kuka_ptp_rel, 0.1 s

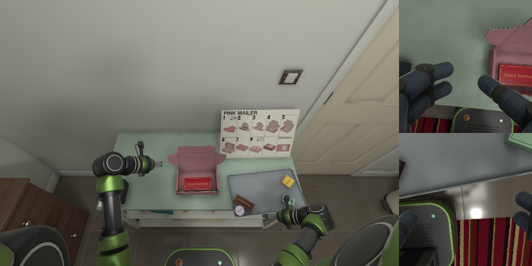R joints 50 -10 84 34 -101 32, 332 -369 66, 22 2 -98, 1 -100 -2, 103, tips 0 -60 145, 12 60 147, -12 59 147. L joints 11 -12 123 44 -92 79, 489 209 297, 44 1 -90, 2 -100 0, 26, tips 0 22 145, 12 -21 146, -12 -21 147. Torso joints 797. Base. Head 0 54. Camera 134 0 1044, 57 0 -82, 0 -100 0

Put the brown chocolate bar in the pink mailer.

R: PTP_REL {A1 -1.24, A2 1.38, A3 -3.27, A4 -1.01, A5 1.57, A6 1.07}
R: GRIP(102.8)
L: GRIP(25.4)
